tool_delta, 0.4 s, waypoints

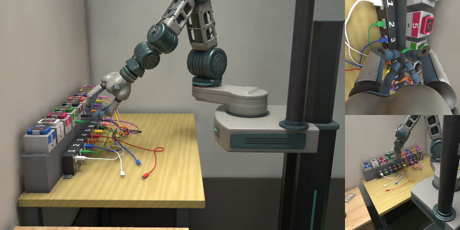R -268 317 1188, -71 71 2, -48 -50 72, 26, tips 0 -23 158, 22 0 158, 0 22 158, -23 0 158. Base. Camera 479, 0 27 96, 100 0 0

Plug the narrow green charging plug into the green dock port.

R505505537500501499501t500499500i500500500m500500500r500500500 B500500500
